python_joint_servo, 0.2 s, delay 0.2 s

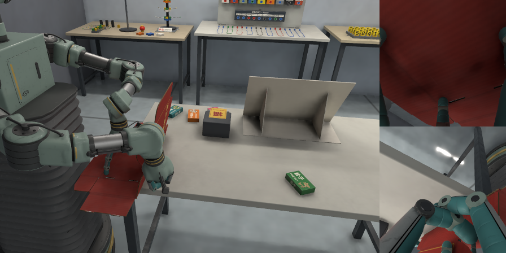R joints 82 33 -90 66 -106 84 9, 625 -192 831, 7 29 -95, -100 5 -6, 88, tips 0 31 94, -14 -7 112, -91 62 129. L joints 75 9 -91 97 -140 108 54, 431 -36 795, 0 0 -100, 100 0 0, 142, tips 0 82 147, 71 -41 146, -72 -40 147. Torso joints 315. Base. Camera 808 -880 1469, -12 86 -50, 99 15 1
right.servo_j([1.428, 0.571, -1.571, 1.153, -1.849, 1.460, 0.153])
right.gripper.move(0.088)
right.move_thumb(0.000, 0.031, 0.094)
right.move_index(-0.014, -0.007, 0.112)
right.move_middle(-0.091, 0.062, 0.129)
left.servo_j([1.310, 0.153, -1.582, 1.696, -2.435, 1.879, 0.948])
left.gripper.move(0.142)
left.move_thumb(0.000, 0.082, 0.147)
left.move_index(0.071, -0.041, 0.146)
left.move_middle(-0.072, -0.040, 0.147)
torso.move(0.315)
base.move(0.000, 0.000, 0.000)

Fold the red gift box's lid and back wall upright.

right.servo_j([1.387, 0.544, -1.544, 1.031, -1.879, 1.359, 0.240])
right.gripper.move(0.094)
right.move_thumb(0.000, 0.028, 0.101)
right.move_index(-0.018, -0.011, 0.099)
right.move_middle(-0.106, 0.049, 0.123)
left.servo_j([1.334, 0.185, -1.579, 1.746, -2.397, 1.892, 0.908])
left.gripper.move(0.130)
left.move_thumb(0.000, 0.073, 0.150)
left.move_index(0.059, -0.037, 0.151)
left.move_middle(-0.067, -0.038, 0.148)
